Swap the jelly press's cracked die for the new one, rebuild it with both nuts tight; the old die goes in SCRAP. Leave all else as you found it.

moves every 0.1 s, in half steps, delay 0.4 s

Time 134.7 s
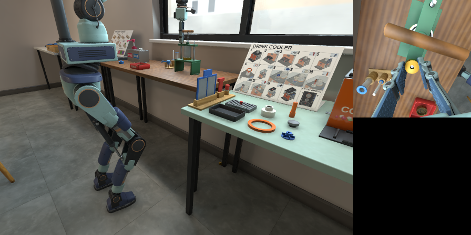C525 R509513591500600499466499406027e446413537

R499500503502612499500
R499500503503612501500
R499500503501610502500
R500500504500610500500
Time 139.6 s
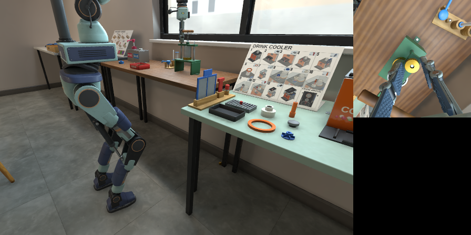C525 R509513591500600500478500598038e463419519

hold
R500500500500500500462
hold
hold
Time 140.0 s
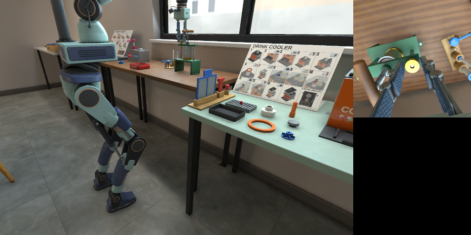C525 R509512591500600500428500570038e467422516

hold
hold
hold
R502500499499506498500
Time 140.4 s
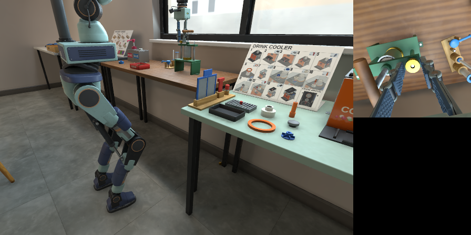C525 R509512591500600500427500569031e467422516

R502500499500536500500
R502500499500568500500
R502500499500592500500
R500500500500606500500
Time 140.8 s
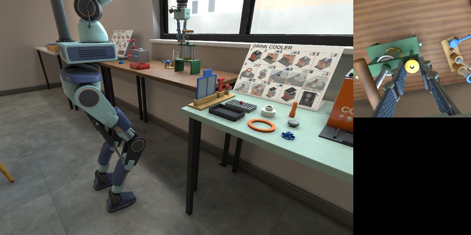C525 R509512591500600500427499569028e467422516

R500500500500612500500
R500500500500612500500
R500500500500610500500
R500500500501610502500
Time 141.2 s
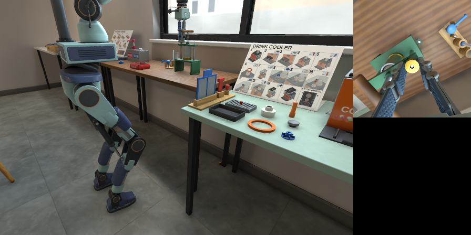C525 R509513591500600500463499593028e465420518

R500500500501610502500
R500500500500612500500
R501500502500612500500
R501500502500612500500
